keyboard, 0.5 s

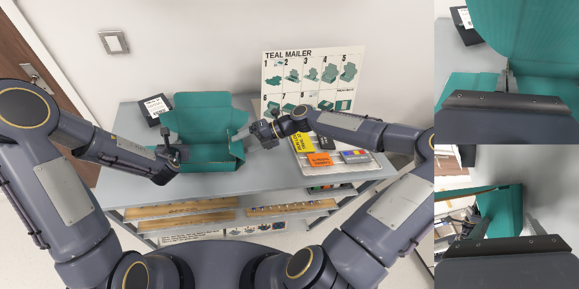R 88 560 434, -81 59 -1, 59 81 0, 80. L -150 587 463, -2 54 84, 100 0 2, 2. Base. Head 0 52. Camera 1493, 0 79 61, 100 0 0

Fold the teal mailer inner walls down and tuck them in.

R> a26 f5 s1 l15 x27 L> x2
